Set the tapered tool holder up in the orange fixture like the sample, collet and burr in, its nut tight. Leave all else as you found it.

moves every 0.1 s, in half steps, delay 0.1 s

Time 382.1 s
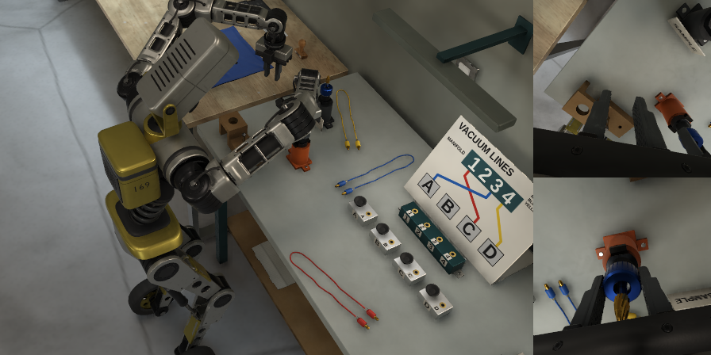C549 R544846607500600500461500592041e530770540 L519826651500600500586500449028e449772663

R503506499500606500500e506506497
R501506498500606500500
R501506498500606500500e502502496
R501506498500606500500
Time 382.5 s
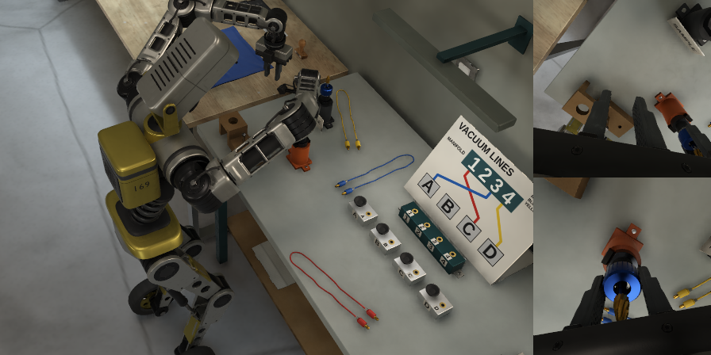C549 R544846607500600500539500592041e530770540 L520825651500600500586500449028e449772663

R501506498500606500500
R501506498500600500500
R501506498500562500500
R501506498500522500500
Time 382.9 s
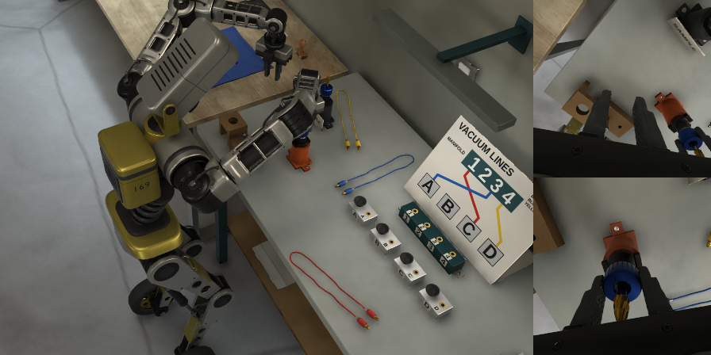C549 R544846607500600500593500537041e528768541 L519826651500600500586500449028e449772663

hold
hold
R501506498500500500514
R501506498500500500512
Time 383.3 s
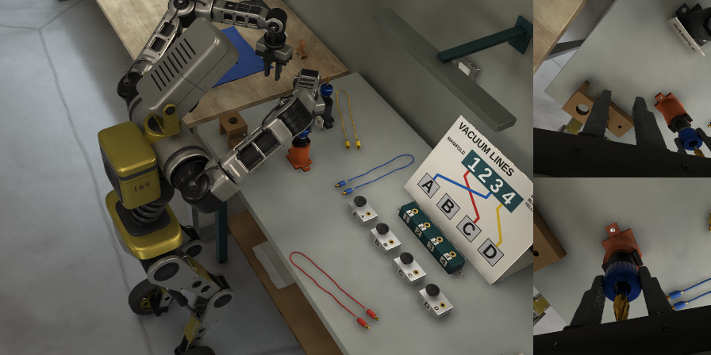C549 R544846607500600500596500528041e528768541 L520826651500600500586500449028e449772663

hold
hold
R500500500500492500500
R500500500500454500500
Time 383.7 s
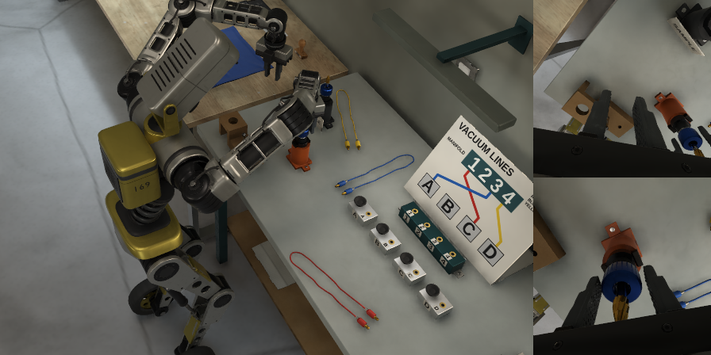C549 R544847607500600500596500528053e528768541 L520826651500600500586500449028e449772663

R500500500500414500500
R500500500500398500500
R500498500500396500500
R500498500500396500500
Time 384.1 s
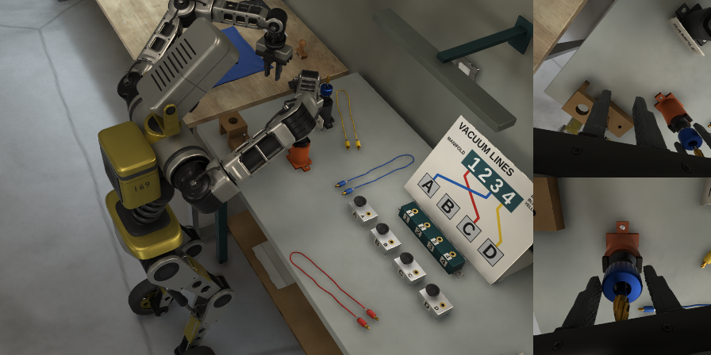C549 R544847607500600500568500574053e531771539 L520826651500600500586500449028e449772663

R500500500500394500500
R500500500500394500500
R500500500500396500500
R500500500502396501500
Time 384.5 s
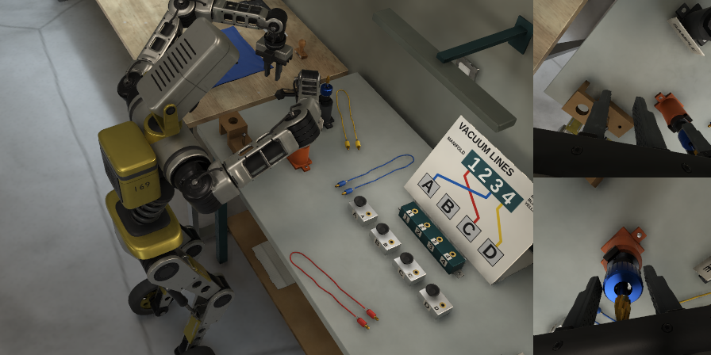C549 R544846607500600500493500600053e533775538 L520826651500600500586500449028e449772663

R500500500502394501500
R499500502500394500500e504512500
R500500500500394500500
R500500500500394500500
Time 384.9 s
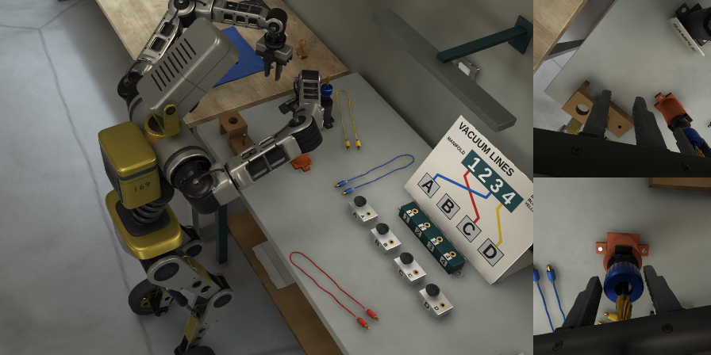C549 R544846607500600500423500564053e535778537 L520826651500600500586500449028e449772663

R500500500501396498500
R500500500502396501500
R500498500500394500500
R500498500500394500500e503506499
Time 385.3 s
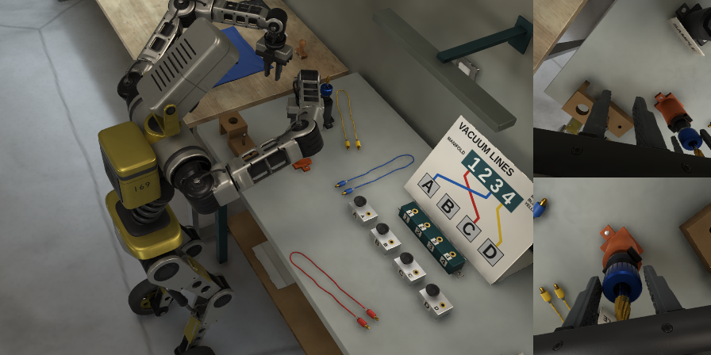C549 R544846607500600500401500489053e537782536 L520826651500600500586500449028e449772663

R500500500500394500500
R500500500500396500500
R500500500500396500500
R499500502500394500500
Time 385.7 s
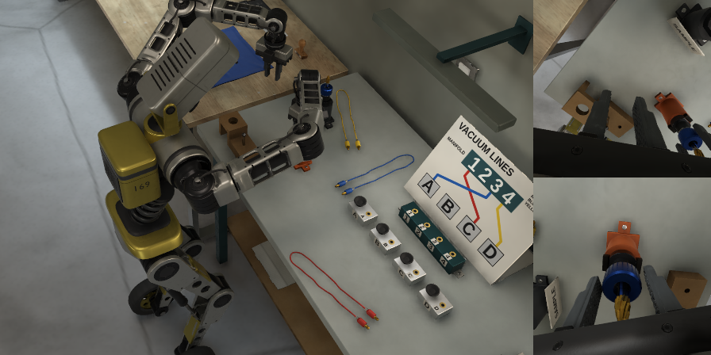C549 R544846607500600500448500415053e538785536 L520826651500600500586500449028e449772663

R500500500500394500500
R500498500500394500500
R500500500500402500500
R500500500500440500500
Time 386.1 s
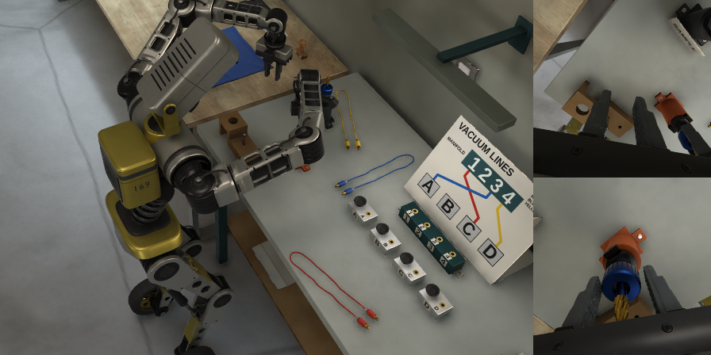C549 R544846607500600500517500401053e539787535 L520826651500600500586500449028e449772663

R500500500500480500500
hold
R500500500500500500460
R500500500500500500460
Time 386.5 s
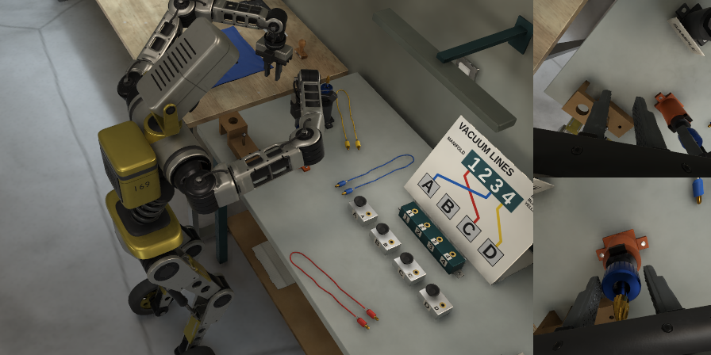C549 R544846607500600500542500409053e539788535 L520826651500600500586500449028e449772663

R500500500500500500460
hold
R500500500500508500500
R500500500500546500500e497490501
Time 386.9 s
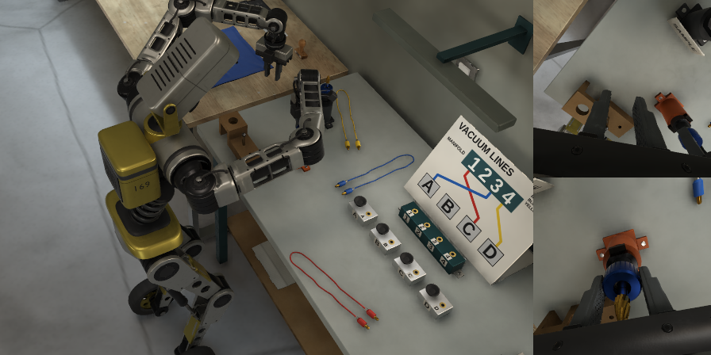C549 R544846607500600500543500410041e539788535 L520826651500600500586500449028e449772663

R500500500500586500500
R500500500500602500500
R500500500500604500500
R500500500500606500500
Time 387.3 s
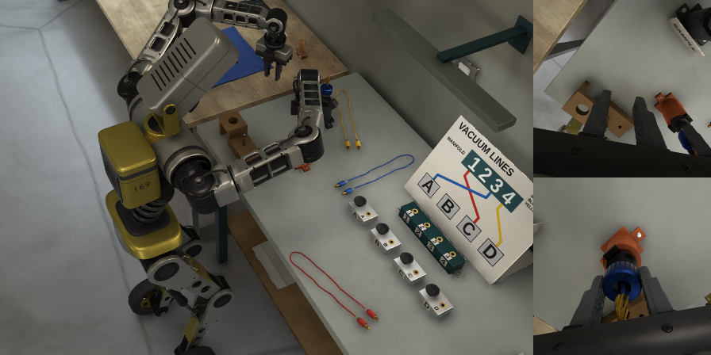C549 R544846607500600500490500401041e538786536 L520826651500600500586500449028e449772663

R500500500500606500500e495484502
R500500500500606500500
R500500500500606500500
R500500500500606500500
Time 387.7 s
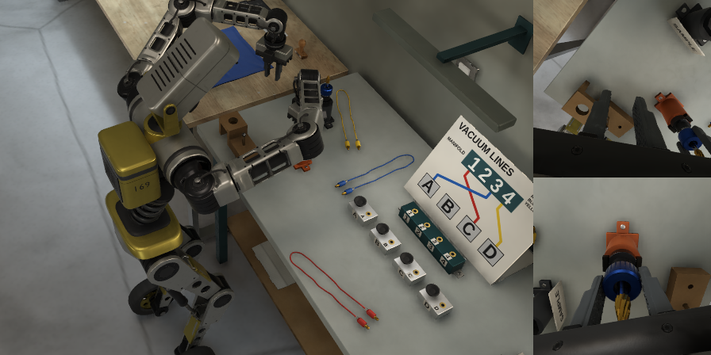C549 R544846607500600500415500447041e537782536 L520826651500600500586500449028e449772663

R500500500500604500500
R500500500500604500500
R500500500500606500500e492482503
R500500500500606500500
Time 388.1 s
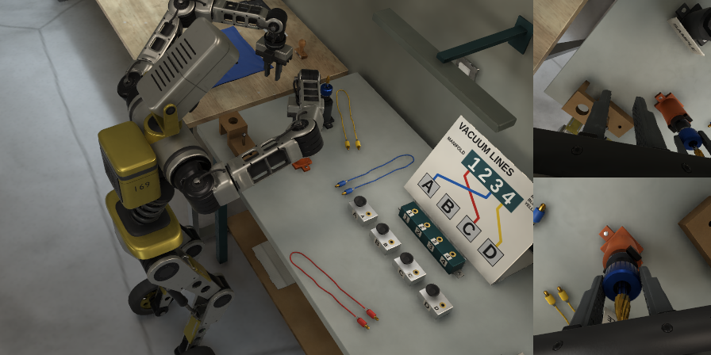C549 R544846607500600500401500515041e537781536 L520826651500600500586500449028e449772663

R500500500500606500500
R500500500500606500500
R500500500500606500500
R500500500500606500500
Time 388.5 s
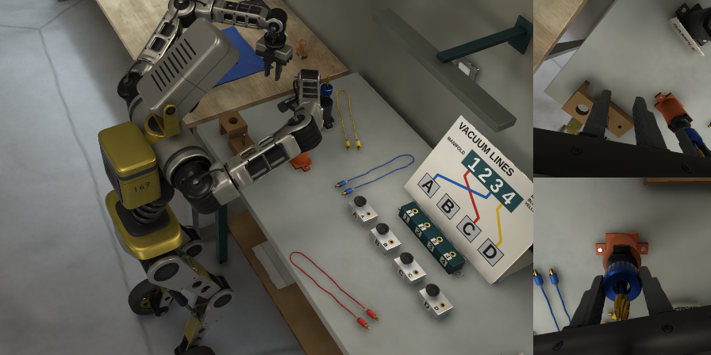C549 R544846607500600500452500587041e534776537 L520826651500600500586500449028e449772663

R500500500500604500500e489480508
R500500500500604500500
R500500500500606500500
R500500500500606500500
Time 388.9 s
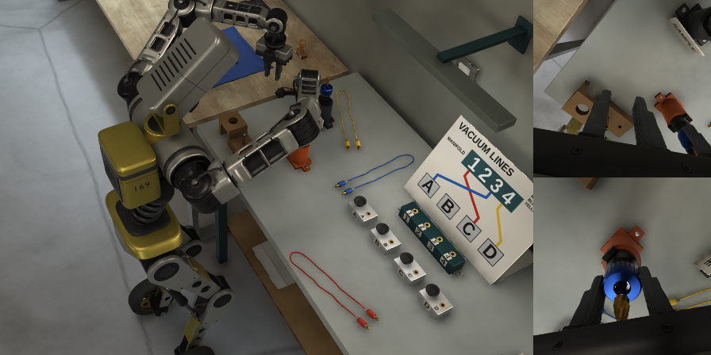C549 R544846607500600500520500598041e533773538 L520825651500600500586500449028e449772663

R500500500500606500500
R500500500500606500500
R500500500500598500500
R500500500500560500500
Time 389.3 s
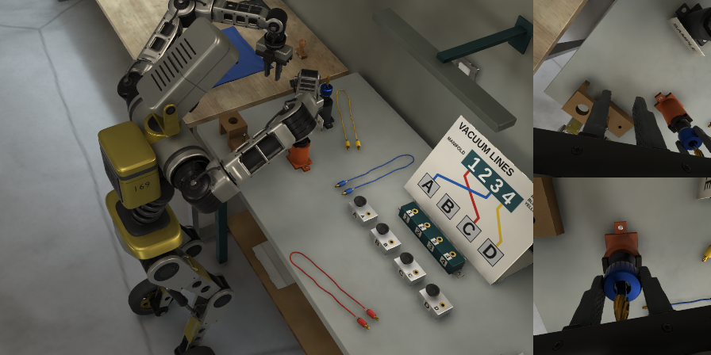C549 R544846607500600500585500553041e530770540 L520826651500600500586500449028e449772663

R500500500500520500500
hold
hold
R500500500500500500514
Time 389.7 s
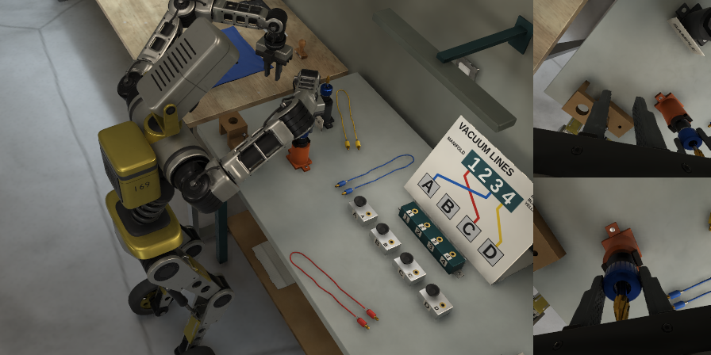C549 R544846607500600500596500528041e529769540 L520826651500600500586500449028e449772663

R500500500500500500511
hold
hold
R500500500500476500500
